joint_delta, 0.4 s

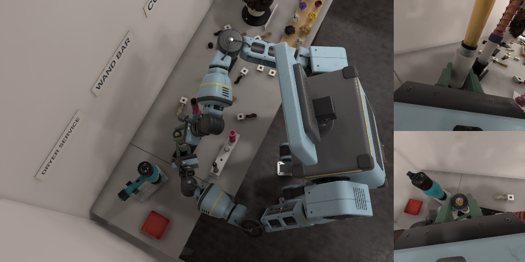R joints 127 21 -101 103 -126 82 95, 601 -65 265, 71 -8 -70, -12 -99 0, 36. L joints 70 9 -49 59 -69 48 -80, 603 -74 88, 15 -96 -23, -99 -15 1, 33. Torso joints 420. Base. Camera 397 405 1719, 8 -31 -95, -100 3 -9

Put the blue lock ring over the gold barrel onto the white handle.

R444490453495429469548494 L500500500501499500501490 B500500500
